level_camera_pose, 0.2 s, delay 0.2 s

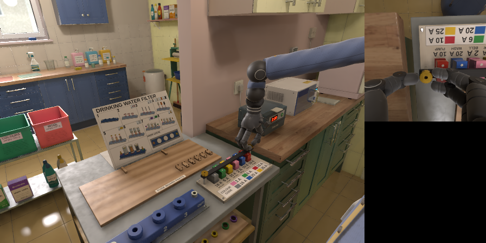R 305 545 896, 0 100 0, -83 0 -56, 24, tips 0 -24 159, 15 23 160, -15 23 160. Base. Camera 596, -1 41 91, 100 4 0
R576636474500600500417500444024t500500500i500500500m500500500 B500500500

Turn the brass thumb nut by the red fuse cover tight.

R576636474501600500482500402025t500499500
